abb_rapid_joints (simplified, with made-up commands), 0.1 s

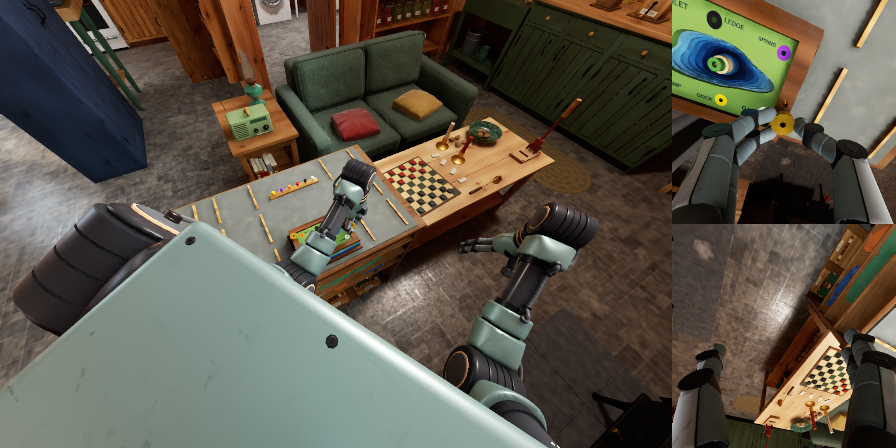R joints 22 -8 98 -8 -111 -91, 544 -196 176, 16 0 -99, 0 100 0, 126, tips 0 -75 146, 12 74 147, -12 74 147. L joints 14 -6 96 -7 -111 167, 483 202 104, -1 0 -100, 98 -21 -1, 17, tips 0 18 145, 12 -16 146, -12 -15 146. Torso joints 780. Base. Head 32 58. Camera 112 37 757, 45 28 -85, 53 -85 0
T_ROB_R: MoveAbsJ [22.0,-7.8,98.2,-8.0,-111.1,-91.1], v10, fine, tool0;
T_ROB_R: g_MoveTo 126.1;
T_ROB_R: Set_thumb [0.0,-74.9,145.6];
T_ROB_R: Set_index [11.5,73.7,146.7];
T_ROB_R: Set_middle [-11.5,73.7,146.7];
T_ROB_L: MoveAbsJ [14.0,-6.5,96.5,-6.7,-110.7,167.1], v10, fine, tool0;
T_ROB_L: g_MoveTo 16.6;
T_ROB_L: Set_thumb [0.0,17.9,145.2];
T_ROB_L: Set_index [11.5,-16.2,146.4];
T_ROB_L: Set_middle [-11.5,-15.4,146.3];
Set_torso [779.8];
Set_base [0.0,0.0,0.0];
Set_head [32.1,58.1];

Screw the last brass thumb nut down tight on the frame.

T_ROB_R: MoveAbsJ [22.1,-7.9,98.2,-8.1,-111.1,-91.1], v10, fine, tool0;
T_ROB_R: Set_index [11.5,73.6,146.8];
T_ROB_R: Set_middle [-11.5,73.6,146.8];
T_ROB_L: MoveAbsJ [14.6,-4.5,95.5,-4.6,-110.4,167.4], v100, fine, tool0;
T_ROB_L: g_MoveTo 1.9;
T_ROB_L: Set_thumb [0.0,7.8,141.7];
T_ROB_L: Set_index [11.5,-8.2,143.5];
T_ROB_L: Set_middle [-11.5,-7.6,143.5];
Set_base [0.0,-0.1,0.0];
